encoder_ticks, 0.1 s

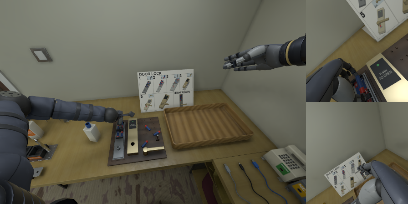R joints 72 43 -34 106 -109 79 -88, 583 -125 1298, 13 84 -52, 95 -26 -19, 96, tips 15 -12 123, 21 106 124, 4 106 125, -13 107 122, -28 104 102. L joints 86 57 -123 102 34 -52 98, 543 346 852, -2 1 -100, -93 -37 1, 30, tips 15 -16 125, 15 -76 125, 6 -45 63, -10 -42 56, -22 -42 51. Torso joints 753. Camera 131 22 1472, 72 19 -67, 26 -97 0
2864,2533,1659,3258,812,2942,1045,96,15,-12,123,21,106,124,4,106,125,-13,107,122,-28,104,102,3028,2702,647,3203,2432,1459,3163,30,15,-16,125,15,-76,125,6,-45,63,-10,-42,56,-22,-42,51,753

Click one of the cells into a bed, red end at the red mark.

2864,2532,1658,3256,811,2942,1044,96,15,-12,123,21,106,124,4,106,125,-13,107,122,-28,104,102,3019,2696,649,3193,2429,1465,3165,15,15,-21,125,15,-71,125,6,-45,62,-10,-43,56,-21,-41,52,753
